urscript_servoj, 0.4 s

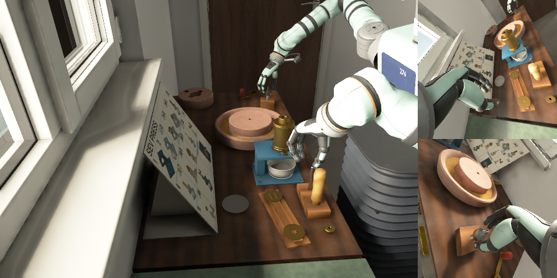R joints 85 117 -104 116 131 -28 -32, 407 -440 82, -1 0 -100, 86 51 -1, 40, tips 12 13 105, 18 66 106, 4 66 105. L joints 41 90 -7 107 139 -90 3, 467 330 252, 0 0 -100, -58 82 0, 25, tips 13 -20 104, 18 -58 105, 3 -58 105. Torso joints 183. Base. Camera 668 903 661, 0 -86 -52, -100 3 -5
servoj([1.4844, 2.0453, -1.8103, 2.0261, 2.2933, -0.4926, -0.5637]) # right
rq_move(130) # right
set_thumb([0.012, 0.013, 0.105]) # right
set_index([0.018, 0.066, 0.106]) # right
set_middle([0.004, 0.066, 0.105]) # right
servoj([0.7217, 1.5641, -0.1200, 1.8647, 2.4257, -1.5710, 0.0533]) # left
rq_move(176) # left
set_thumb([0.013, -0.020, 0.104]) # left
set_index([0.018, -0.058, 0.105]) # left
set_middle([0.003, -0.058, 0.105]) # left
set_torso([0.183])
set_base([0.000, 0.000, 0.0000])

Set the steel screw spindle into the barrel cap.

servoj([1.4643, 2.0173, -1.8393, 2.0150, 2.2983, -0.4347, -0.6154]) # right
rq_move(129) # right
set_middle([0.004, 0.065, 0.106]) # right
servoj([0.7205, 1.5649, -0.1191, 1.8653, 2.4263, -1.5706, 0.0532]) # left
set_thumb([0.013, -0.021, 0.104]) # left
set_index([0.019, -0.058, 0.105]) # left
set_base([0.000, 0.000, 0.0004])
